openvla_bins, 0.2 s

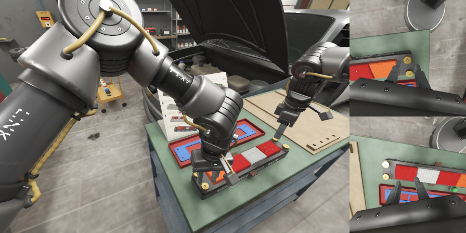R 412 65 579, -1 81 58, -69 42 -59, 35. L 105 202 481, 0 81 59, -100 5 -7, 36. Base. Camera 556, 0 -81 -59

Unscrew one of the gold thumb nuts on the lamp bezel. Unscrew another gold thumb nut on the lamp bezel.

143 128 147 128 200 179 82 129 128 128 128 130 129 83 128 128 128
